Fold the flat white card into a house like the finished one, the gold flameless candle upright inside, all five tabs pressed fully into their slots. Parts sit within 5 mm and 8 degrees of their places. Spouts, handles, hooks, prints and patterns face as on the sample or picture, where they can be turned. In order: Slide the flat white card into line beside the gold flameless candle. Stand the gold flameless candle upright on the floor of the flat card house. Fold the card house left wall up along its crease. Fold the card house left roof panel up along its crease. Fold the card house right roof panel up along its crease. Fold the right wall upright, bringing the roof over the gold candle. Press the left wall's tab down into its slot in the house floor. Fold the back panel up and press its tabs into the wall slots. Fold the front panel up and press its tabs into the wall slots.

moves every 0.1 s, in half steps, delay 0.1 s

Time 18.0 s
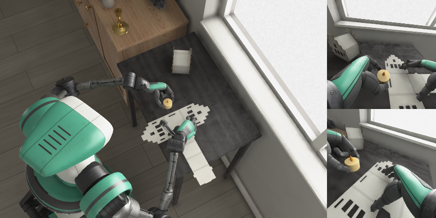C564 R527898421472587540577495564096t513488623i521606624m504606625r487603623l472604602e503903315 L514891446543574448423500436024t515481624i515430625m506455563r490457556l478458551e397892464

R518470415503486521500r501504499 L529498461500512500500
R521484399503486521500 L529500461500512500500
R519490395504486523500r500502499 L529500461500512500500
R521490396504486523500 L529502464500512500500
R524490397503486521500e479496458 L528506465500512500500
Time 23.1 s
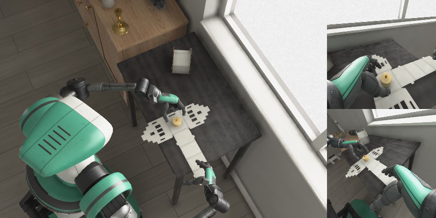C564 R538890364430563533554518582096t515488623i521606624m504606625r487607621l472604602e498897290 L522894430525584452406508466046t515495624i515412625m506456574r490460566l479461559e410889463

L514500456533520498500
L514500456534520499500
L514500456534522499500
L516500454533522498500
L514500453533520498500
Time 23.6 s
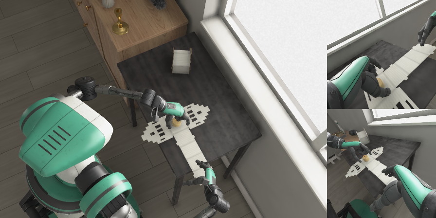C564 R538890364430563533554518582096t515488623i521606624m504606625r487607621l472604602e498897290 L526895419518595476402516489046t515495624i515412625m506456574r490460566l479461559e421884460

L513502454533520498500
L513502457533520498500
L514502456533520498500
L513502457530518498500
L506500473519512497500
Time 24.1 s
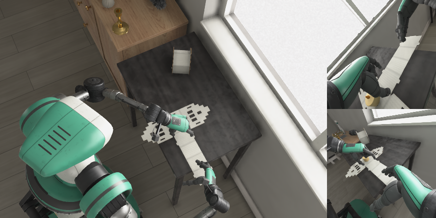C564 R538890364430563533554518582096t515488623i521606624m504606625r487607621l472604602e498897290 L530896408517598503402517513046t515495624i515412625m506456574r490460566l479461559e431879456

L501498492507504499500
hold
hold
B499500500
L500500500 B492496500
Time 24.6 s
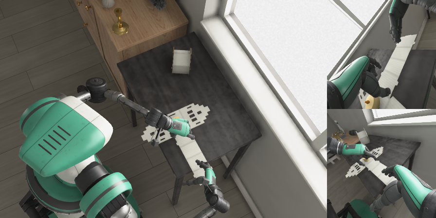C564 R538890364430563533554518582096t515488623i521606624m504606625r487607621l472604602e497897290 L530896407518598506403517515046t515495624i515412625m506456574r490460566l479461559e432878455

B480490500
B469484499
B463482499
L498496494 B464482499
B472486499
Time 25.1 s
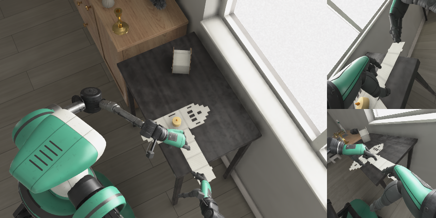C564 R531889347430563533554517582096t515488623i521606624m504606625r487607621l472604602e490897273 L523896390518598506403517515046t515495624i515412625m506456574r490460566l479461559e425878439

B486493499
hold
hold
hold
hold
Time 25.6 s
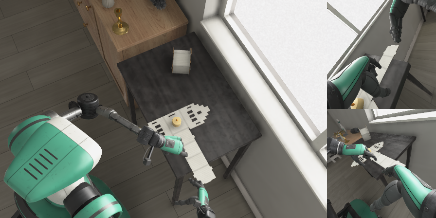C564 R530890344430563533554518582096t515488623i521606624m504606625r487607621l472604602e489897270 L523896388518598505403517515046t515495624i515412625m506456574r490460566l479461559e424878436

hold
hold
hold
hold
hold
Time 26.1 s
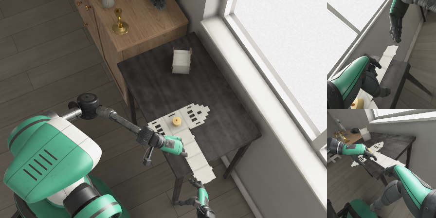C564 R530890344430563533554518582096t515488623i521606624m504606625r487607621l472604602e489897270 L522896387518598506403517515046t515495624i515412625m506456574r490460566l479461559e424878435

hold
Rt507504502i500503499m500501500
Rt536526501i501509496m500509499r500504499
Rt557556488i503525486m500522495r499514495l497504497
Rt552582468i505530479m500539482r497522490l494509493
Rt514589453i505530475m500536479r496526484l490516486
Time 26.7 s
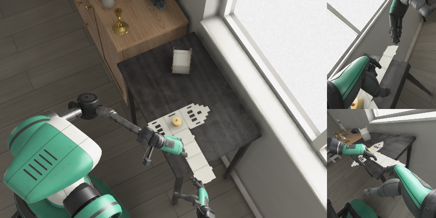C564 R530890344430563533554518582076t572537614i524627613m504629620r486620617l470606601e489897270 L522896387518598506403517515046t515495624i515412625m506456574r490460566l479461559e424878435

Rt486566461i503516484r496523482l491516485
Rt478535480i501506494m501508493r498510492l494508492
Rt486511495i501502497m501499501r499504497l497503497
Rt495497506i501493506m500468519r501489509l499499500
Rt492489513i502482514m500414514r503444519l502475513
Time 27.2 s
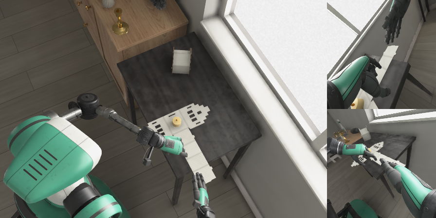C564 R530890344430563533554518582025t558601577i527638604m505644610r483638605l461618591e489897270 L522896387518598506403517515046t515495624i515412625m506456574r490460566l479461559e424878435

Rt485483516i502477515m501394471r506404492l511433505
Rt477481514i502483510m501423444r507412453l516422472
Rt481490505i501492503m501471450r503453439l512447453
Rt490492503i501497501l507484459
Rt497498500i501501499m500500493l503500484
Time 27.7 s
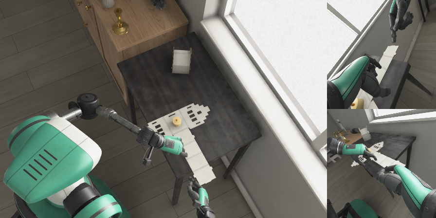C564 R530890344430563533554518582000t533581594i528609623m505539569r490537563l477536561e489897270 L522896387518598506403517515046t515495624i515412625m506456574r490460566l479461559e424878435

Rt500497501i500500499m500501495r500501496l501501495
Rt500498499i500503498 Lt507497501i501495499m500500502
Rl500500498 Lt530481500i503484497m499499518r500501508l500500502
Ri501504498l500500498 Lt552456487i506464488m497467547r498488538l499499519
Lt550434469i508455477m497414541r493443553l492475542
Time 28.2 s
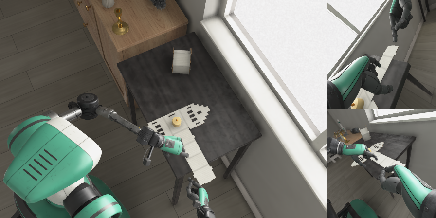C564 R530890344430563533554518582000t533578594i528606624m505540564r490538559l478537556e489897270 L522896387518598506403517515039t544479624i517395622m505454596r490461578l478462564e424878435

Lt520425454i509466479m499395509r492400525l482432534
Lt490439460i506481485m501421481r495411498l482418505
Lt486467476i504491491l485441485
Lt486486491r500486490l497476484
Lt493496499i501497497m500498497r499493493l500495494
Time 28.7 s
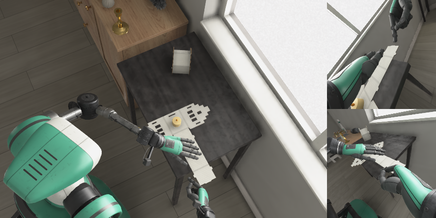C564 R530890344430563533554518582000t533578594i529606624m505540564r490538559l478537555e489897270 L522896387518598506403517515031t561398574i527358598m504348603r483360603l459378587e424878435

R497516500507506505500 L498524501
R493540498515514511500 L500562503l501501500
R487556498522518516500 L500580503l500501501
R489560499525520516500 L498576501t501500500l500497496
R489560499525520516500 L497560500l499496495
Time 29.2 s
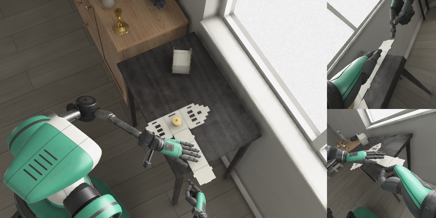C564 R528900344429550550563512577000t533578594i529606624m505540564r490538559l478537555e476906271 L522911388518598506403517515030t556396574i527356597m504347602r482356598l461381590e420884434

R487560498525520516500 L494542500
R487560498523520517500 L496524501
R489560499523520517500 Lt498499500i500501500m500501502
R494554502523520517500 L498510501i500501501m501502503
R502548506523520517500 L498508501501500504500i500503503
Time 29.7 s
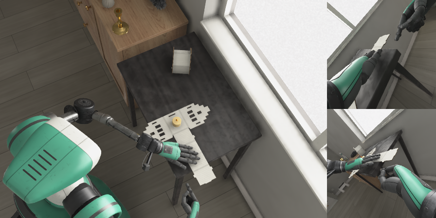C564 R525915345435525572575507565000t533578594i529606624m505540564r490538559l478537555e457913278 L522916387520598505403519515033t556396574i527354593m504343597r482354596l461379588e418887434

R511538509523520514500 Lt501500500m501504505r501501501
R519528515526520512500e483508520 Lm501505506
R531518520529518512500e500502506 Lt499500500m501506507r501501502
R541508522529518512500e514500504 Lm501506508
R549500526528518510500e521502508 Lt499500500i501503504m501507508
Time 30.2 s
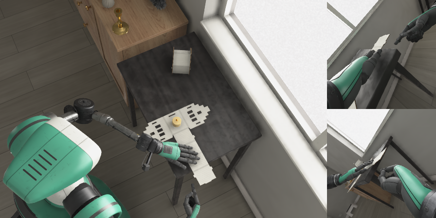C564 R532921350448498585585502552000t533578594i529606624m505540564r490538559l478537555e455915283 L522916388521598506403519516032t555396574i527354594m504344598r482354597l461379588e417887434

R551498527528518510500e523504520 Lr500502502
R537482521518514508500e512502514 Li501504505m501508509r500504504
R515458511e500498497 Li500505506r500503503
R498442507492502497500e496494477 Li500505506m501508509r500500499
R494436511481500490500
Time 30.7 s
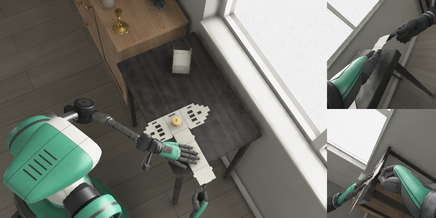C564 R539913354456486589590500544000t533578594i528606624m505540564r490538559l478537555e457915283 L522916387521598506403520516031t555396574i527356596m504345600r482356599l461379588e417887434

R490438522475500487500
R482446534471500485500i501504497 Li500505505m502508508
R478460541472500487500i501505497 Lm502508509
R479474543477500489500i501505496 Li501505505m502509509
R490492525 Ll500501501
